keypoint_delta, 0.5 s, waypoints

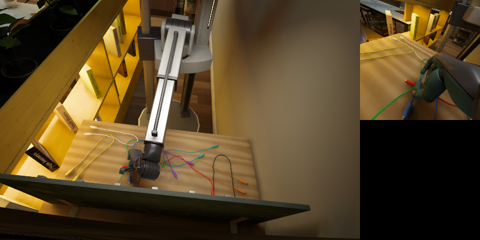R -171 848 335, -42 91 -6, -16 0 99, 8, tips 17 29 104, 18 67 105, 6 36 87, -8 32 78, -19 32 70. Base. Camera 899, 8 81 58, 100 -9 0

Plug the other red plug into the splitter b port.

R491521500500500496499499505t500499500i500499500m500500500r500499499l500500500 B500500500
